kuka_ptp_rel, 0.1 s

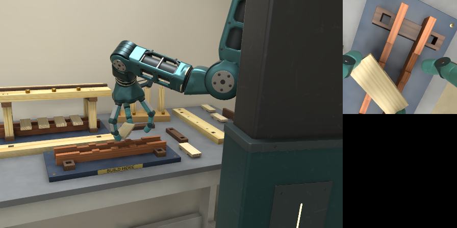R joints -60 3 101 -38 -86 -132, 315 243 94, 3 -17 -99, -100 -8 -1, 92, tips 0 -62 152, 35 20 151, -53 31 152. Torso joints 811. Base. Camera -624 361 425, 93 -23 -28, -23 -97 5

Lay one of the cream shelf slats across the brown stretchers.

PTP_REL {A1 -2.00, A2 3.04, A3 -3.41, A4 2.30, A5 1.55, A6 -5.19}
GRIP(77.4)
